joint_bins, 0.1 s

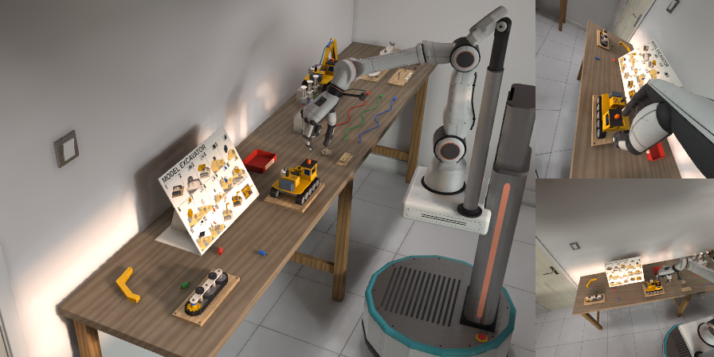R joints -11 -7 115 18 55 -75, 515 192 197, 0 -1 -100, 60 80 0, 28, tips 22 33 177, 22 102 178, 9 62 106, -14 57 94, -30 55 84. Torso joints 426. Base. Camera -134 2365 1447, 31 -79 -53, -93 -37 0

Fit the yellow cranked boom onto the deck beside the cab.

128 128 127 128 128 128 43 128 128 128 128 129 128 128 128 128 128 128 128 128 128 128 128 128 128 128
